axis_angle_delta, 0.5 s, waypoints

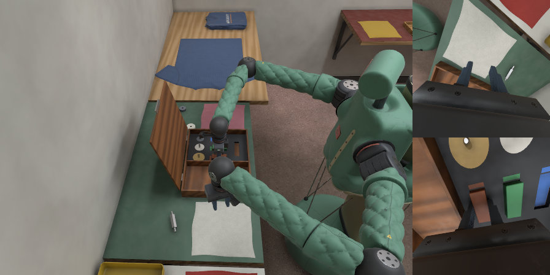R 713 -14 32, 0 0 -100, 1 -100 0, 29. L 695 379 201, 0 0 -100, 94 34 0, 38. Base. Camera 689 1015 1189, 6 -71 -70, -100 -5 -3

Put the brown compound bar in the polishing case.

right position: -0.1 0.0 -0.1; rotation: -0.78 0.57 0.28 0.2; gripper: 4.4
left position: 0.0 0.0 0.0
base: 0.0 0.0 0.0
